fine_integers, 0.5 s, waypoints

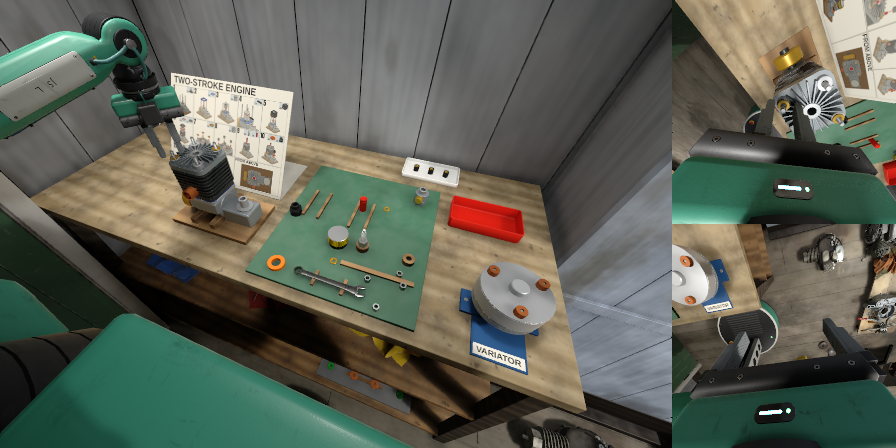R 397 -422 254, 0 0 -100, 0 -100 0, 110. L 492 578 221, 0 0 -100, 77 -63 0, 27. Base. Head 22 46. Camera 128 31 548, 64 26 -73, 37 -93 0
39731,-42224,25401,-31413,6,22,11000,49202,57837,22123,-28375,-13441,13,2681,0,0,0,3809,8099

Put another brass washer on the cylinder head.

39742,-42279,25371,-31408,6,7,11000,52909,49613,25226,-28375,-13439,-2,2681,-4,1,1,3792,8099
